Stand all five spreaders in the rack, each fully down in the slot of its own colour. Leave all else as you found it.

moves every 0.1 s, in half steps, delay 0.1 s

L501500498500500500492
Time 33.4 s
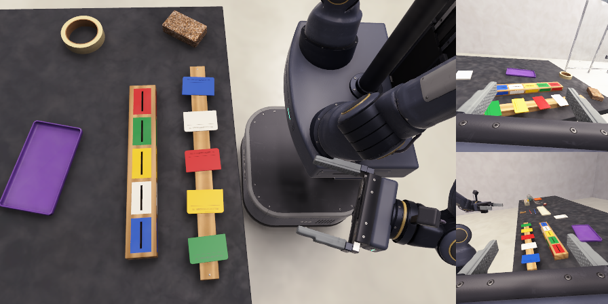C567 R487633420499507400400503502110e556592477 L539640294405507530529493595110e612582331

L498502499494500500500
R503498500 L496504499484500500484
R503498500 L490512496466502500500
L484520491443504499480
L476526488426508497500
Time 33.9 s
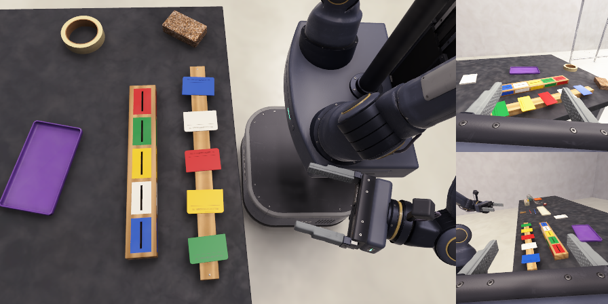C567 R487633420499507400400503502110e556592477 L537642293405513529530510595087e612583332

L472530486413512496492
L471534485406518496500
L470536482405522494494
L472536484406526493500
L472536484407530491500
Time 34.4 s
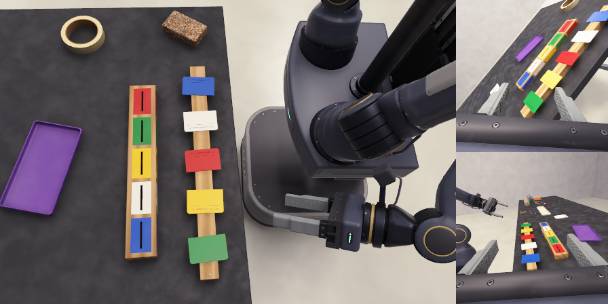C567 R487633420499507400400503502110e556592477 L529650289410538522544573553072e616584331

L472536484408536490500
L472536484413540488500
L472536484414544484500
L473536485417546483500
L473536482418552482500
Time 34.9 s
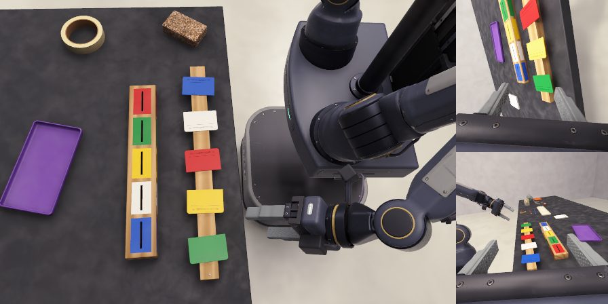C567 R487633420499507400400503502110e556592477 L521660285423563511556576467072e616584326

L473536482423554479500
L473538482426556476500
L475538483432558475500
L479536485443552477500
L484534488455544479500
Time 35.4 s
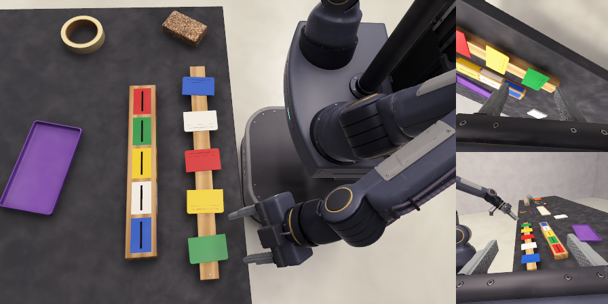C567 R487633420499507400400503502110e556592477 L514670280440580498531521407072e606583319

L491526492469530487500
L495520496484516494500
L500512500496504499500
L503506500498500499500
hold
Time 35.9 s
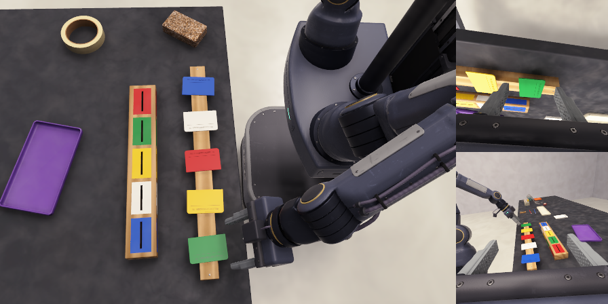C567 R486633420499507400400503502110e556592477 L512676279446584493513500401072e599582315

hold
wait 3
L504498501
hold
L503498500
hold
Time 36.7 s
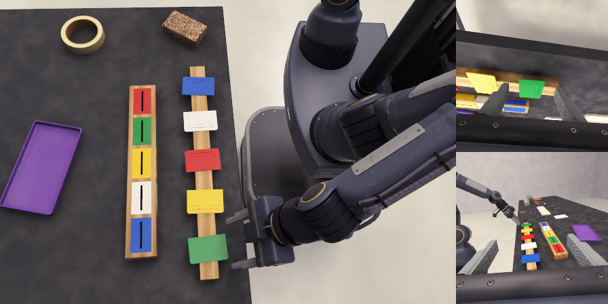C567 R486633420499507400400503502110e556592477 L512676279447584492514500401072e599582315

hold
L498504499
L494510500
L490520499
L486528498502500501489
L487530500
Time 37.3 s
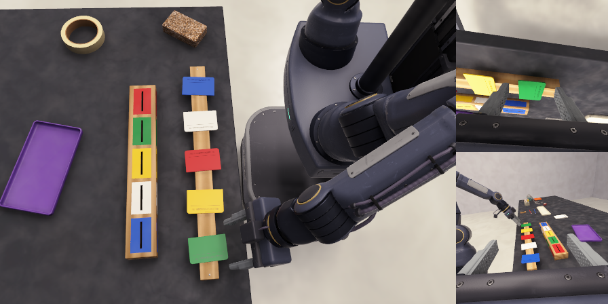C567 R487633420499507400400503502110e556592477 L511678279447584492514500401072e596582314

L491524498
L496516499
L497508500
hold
hold
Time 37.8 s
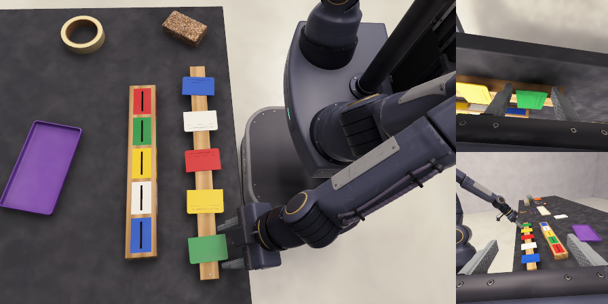C567 R486633420499507400400503502110e556592477 L508684278446584493514501401061e590582310

hold
L501498498500500500482
hold
hold
L502500501
hold
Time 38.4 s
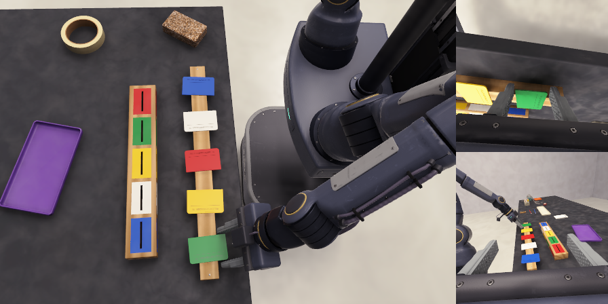C567 R486633420499507400400503502110e556592477 L508684278446584493514501401050e590582310

hold
hold
L503500500500502500493
L503500500500502500504
hold
hold
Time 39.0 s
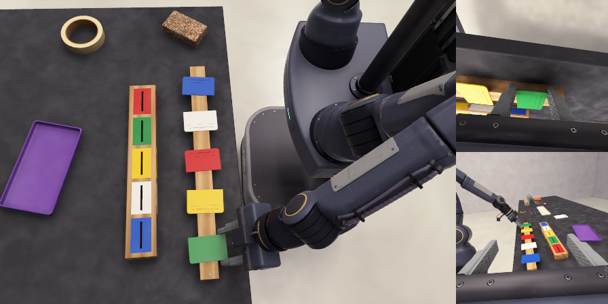C567 R486633420499507400400503502110e556592477 L508684278446584494513501401049e590582310

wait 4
L502490501
L500478503497502500500
L496458510490512499500
L490442523481528497500
L479440540470550495500
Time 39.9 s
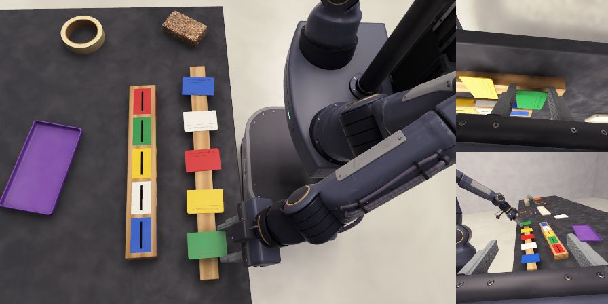C567 R486633420499507400400503502110e556592477 L507678280446584493506496400049e593582312

L473452553460566494500
L467464559456572496500
L468470562453574496500
L466476561453574496500
L466480561454574498500
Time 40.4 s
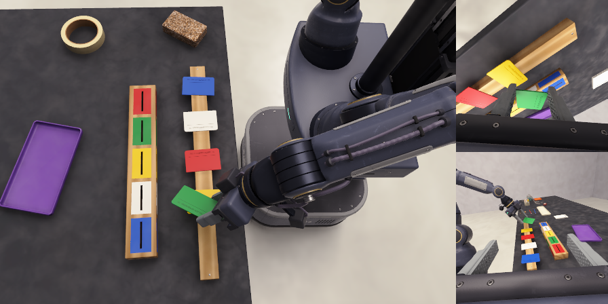C567 R486633420499507400400503502110e556592477 L499668294446584493449461423049e599583313

L465482562453576499500
L465484562451576502500
L464486564449574504500
L463488561451572505500
L462488560449570507500
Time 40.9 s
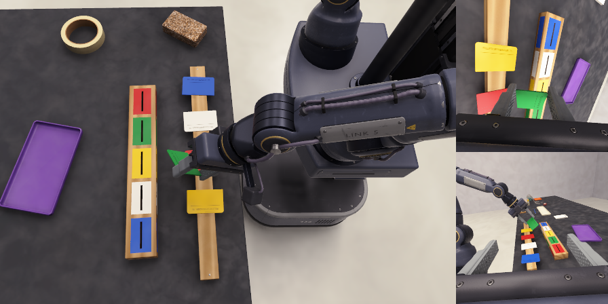C567 R486633420499507400400503502110e556592477 L489664311442581494419442495049e595583310

L461490561445570508500
L461492561443568511500
L460492558443566514500
L458492558442562516500
L456496557437560517500
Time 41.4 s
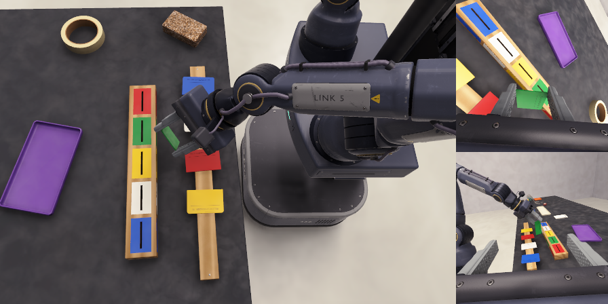C567 R487633420499507400400503502110e556592477 L478661327431572494446454571049e585583308

L452498556438556520500
L448502551439550522500
L452508538452536519500
L458512524466524515500
L471510512482512508500
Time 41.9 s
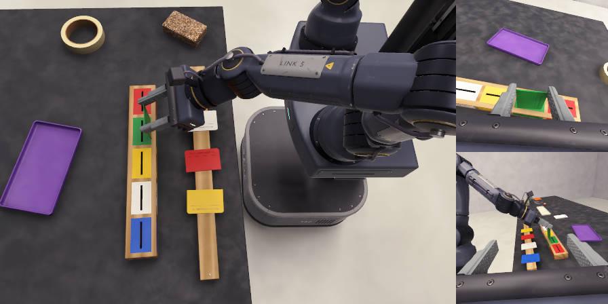C567 R486633420499507400400503502110e556592477 L465663339418557493487494599049e568584309

L483508504
hold
L500500497
hold
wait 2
L503500500499500502500
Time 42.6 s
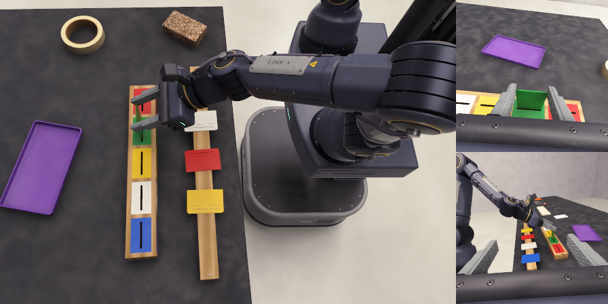C567 R487633420499507400400503502110e556592477 L461665340416554493491499600049e562585310

L503502500
L503504500
L503508500
L503510500
L501510498
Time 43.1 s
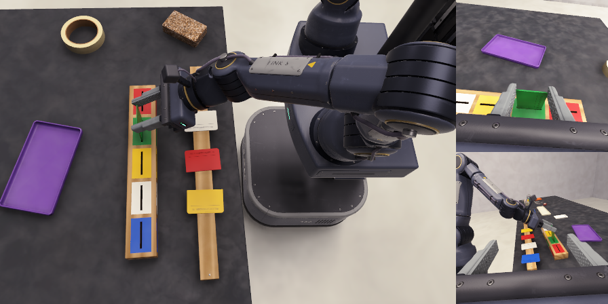C567 R486633420499507400400503502110e556592477 L461666340416554493491500600049e561586310

L501510498
L501510498
L503510500e488506492
L502510501
L501510498
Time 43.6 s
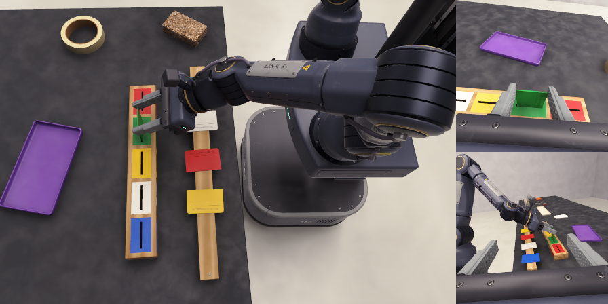C567 R486633420499507400400503502110e556592477 L461669340416554492491500600049e558586309

L501510498
L503510500
L503508500
L501498498
hold
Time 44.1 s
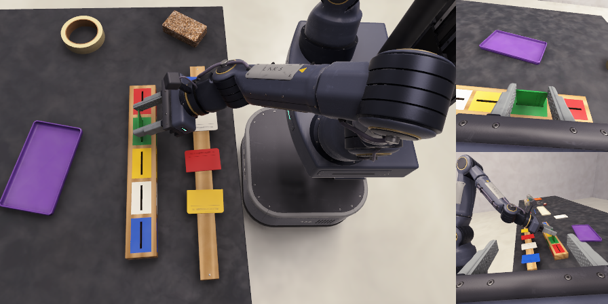C567 R487633420499507400400503502110e556592477 L461671340416553492491500600049e556587308

hold
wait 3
L502498501500500500512
hold
hold
hold
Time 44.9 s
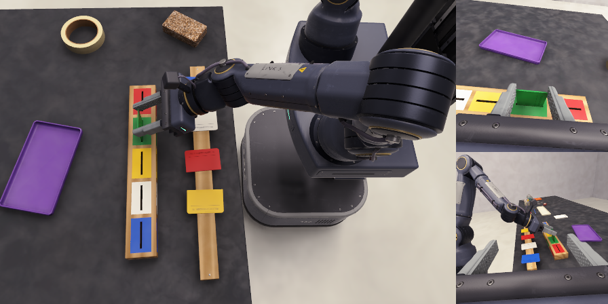C567 R486633420499507400400503502110e556592477 L461671341416554493491500600049e557587309

hold
hold
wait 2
L510494498
L520488499
L541476493511490499500
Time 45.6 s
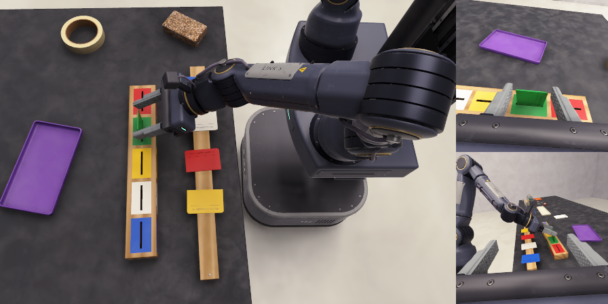C567 R486633420499507400400503502110e556592477 L462671340416554492491500600061e557587309

L558470484524476497511
L567474471541458496500
L565486461556444496500
L562494456565436498500
L555498455565436501500
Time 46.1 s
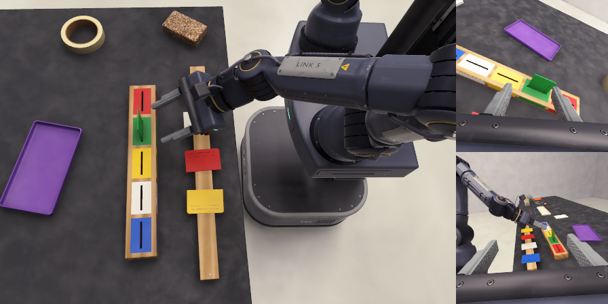C567 R487633420499507400400503501110e556592477 L476665335421559486463473589069e574583308

L553502454567432502500
L548506457567436502500
L546508455568434503500
L544506456567434505500
L542508460566436504500
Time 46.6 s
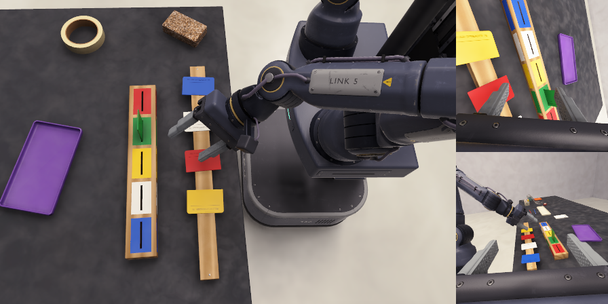C567 R486633420499507400400503501110e556592477 L489666323430569480429434523072e590583308

L541510459567434505500
L540510460566434504500
L538512462564434502500
L538512462564434502500
L538514462564434500500
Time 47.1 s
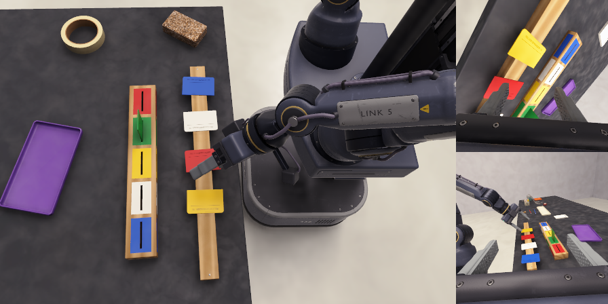C567 R486633420499507400400503502110e556592477 L500669313438577485443443441072e603584311

L536514465562434498500
L533516468558436497500
L528518471548446496500
L522518477538458496500
L515516486522474496500
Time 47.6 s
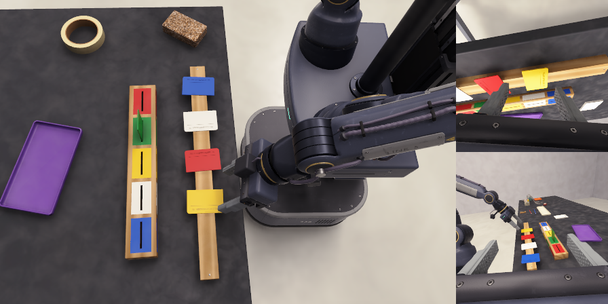C567 R487633420499507400400503502110e556592477 L508673303445583495492489401072e608585312

L508514494510488498500
L503508497
hold
L502500501500500500500
hold
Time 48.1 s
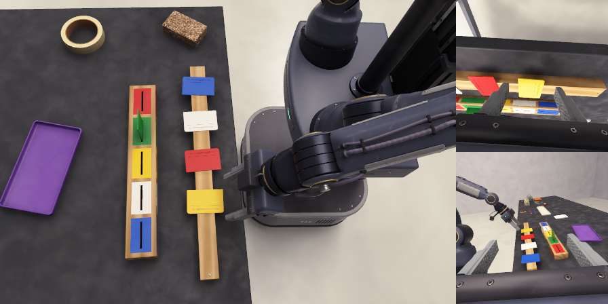C567 R486633420499507400400503502110e556592477 L510676301447585497505500400072e607585312

hold
L498504499
L496510499
L490520499
L489528501500500500489
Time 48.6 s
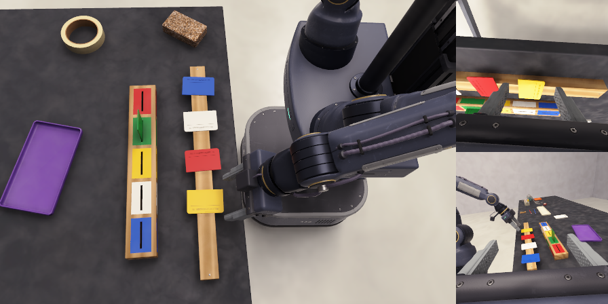C567 R487633420499507400400503502110e556592477 L509677302447585497505500400072e605584312

L489530501
L490524499
L496516499
L498508499
hold
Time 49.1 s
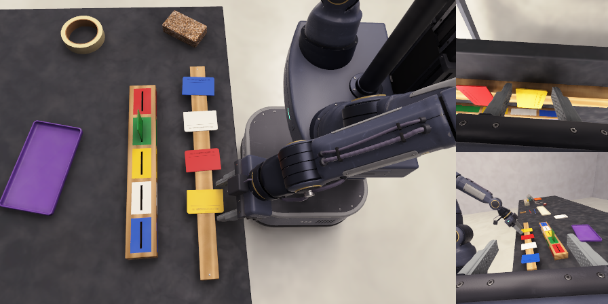C567 R486633420499507400400503502110e556592477 L506684301447585497505500400061e596583310

L500500500
L502498501500500500482
L502498501
hold
hold
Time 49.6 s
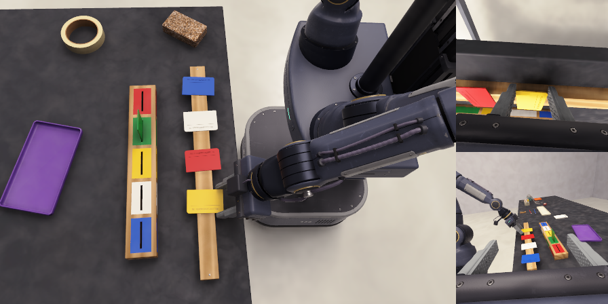C567 R486633420499507400400503502110e556592477 L506684301448585497505500400049e595583310

L501500498500500500493
L503498500500500500504
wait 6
L500490500
L500478500502498501500
L495456503510484506500
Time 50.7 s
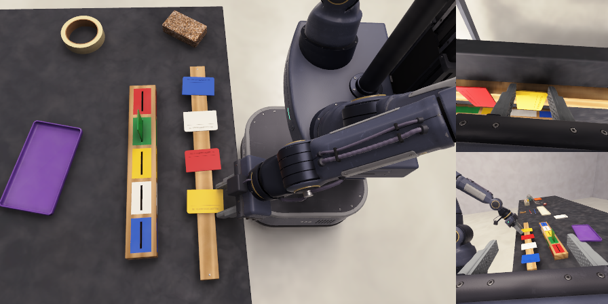C567 R486633420499507400400503502110e556592477 L506684301448585497505500400049e596583310

L487438510521468513500
L476438516536448520500
L469448518549434526500
L465458520556430530500
L463466521560430531500
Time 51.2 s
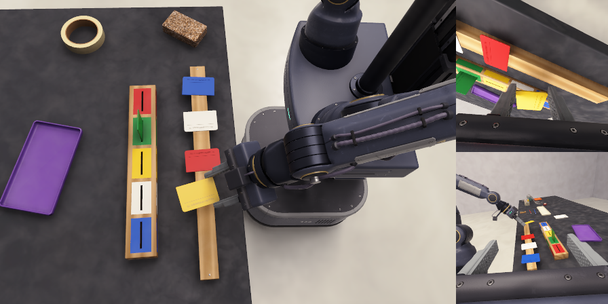C567 R487633420499507400400503502110e556592477 L501670304437578497538526411049e604583313

L462472523566430531500
L462476523570432529500
L463480524574436527500
L463482524576440526500
L462482523577444524500
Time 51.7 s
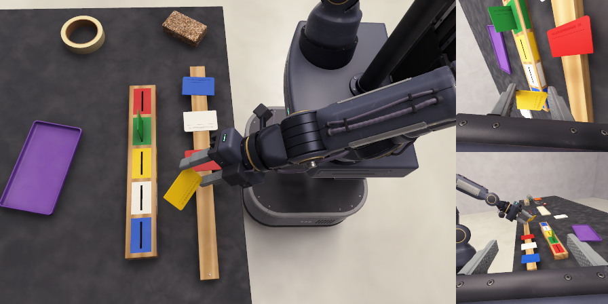C567 R486633420499507400400503502110e556592477 L491663310422562494561576479049e600581318

L462484523581444522500
L460488521582446518500
L459492523583448517500
L459494523582450512500
L459496523582452510500
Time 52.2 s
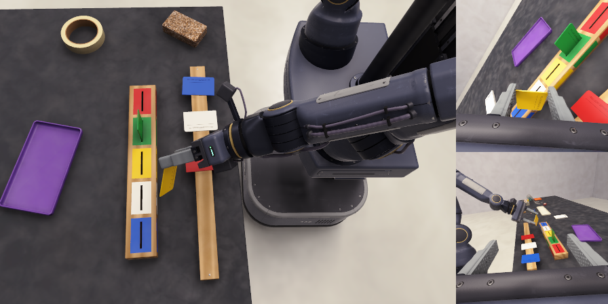C567 R486633420499507400400503502110e556592477 L480660316414551493536569563049e591581313

L455500522583452505500
L453508520577456503500
L456516515560464501500
L458520509541474498500
L470514504520488499500
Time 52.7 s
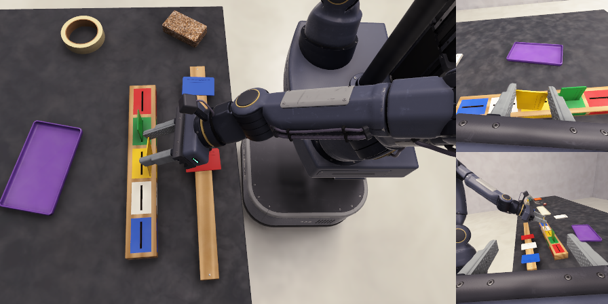C567 R486633420499507400400503502110e556592477 L467662321415552493498510600049e577585303

L483510501508496499500
L494504500
hold
hold
hold
L501500498499500502500
